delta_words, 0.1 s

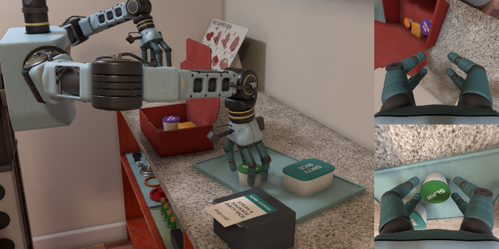R 132 467 995, 12 99 6, -42 0 91, 62, tips 19 -39 130, 19 39 131, -19 39 131, -19 -39 131. L -102 324 1531, 31 88 -36, -57 47 67, 40, tips 19 28 131, 19 -28 131, -19 -28 131, -19 28 131. Base. Camera 1389, -1 33 94, 100 3 0

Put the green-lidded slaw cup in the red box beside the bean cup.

R right 0 close 10t500506500i500495500m500495500r500505500 L right 0 tipaway 0t500501500i500500500m500500500r500500500 B500500500
